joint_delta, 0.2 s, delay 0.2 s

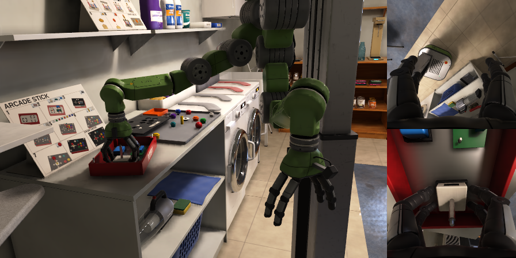R joints -21 36 23 29 146 106 -10, 610 9 35, 0 0 -100, -100 4 0, 65, tips 18 -40 147, 18 41 146, -18 41 146, -18 -40 147. L joints 89 -44 53 103 120 148 -126, 86 440 75, 0 0 -100, 92 39 0, 126, tips 18 74 147, 18 -74 147, -18 -74 147, -18 74 147. Torso joints 799. Base. Camera 294 1100 477, 4 -96 -29, -100 -3 -5

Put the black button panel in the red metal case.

R500481541510477545478501t500500500i500500500m500500500r500499500
